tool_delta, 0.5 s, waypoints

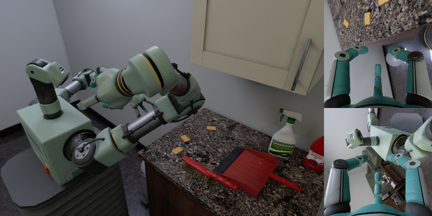R -185 272 496, -69 50 52, 9 78 -62, 54, tips 0 -35 147, 30 17 147, -31 18 147. L -87 668 1009, 59 81 -4, -47 30 -83, 54, tips 0 35 147, 31 -18 146, -31 -18 146. Camera 810, -1 53 85, 100 2 0

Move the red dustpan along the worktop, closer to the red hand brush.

R706530467510537483499t500500500i500500500m500500500 L500500499500500500501t500500500i500500500m500500500
